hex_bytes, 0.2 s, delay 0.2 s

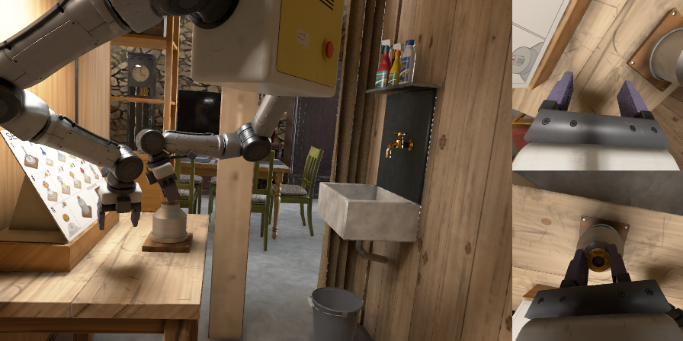R -240 248 1078, 35 92 17, 43 0 -90, 34. L -346 293 931, -18 94 29, 85 0 52, 73. Base. Camera 404, 1 14 99, 100 -7 0

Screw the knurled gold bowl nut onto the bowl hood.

7F880E7FE5EE804CF8FFF800800800800800800388800800800
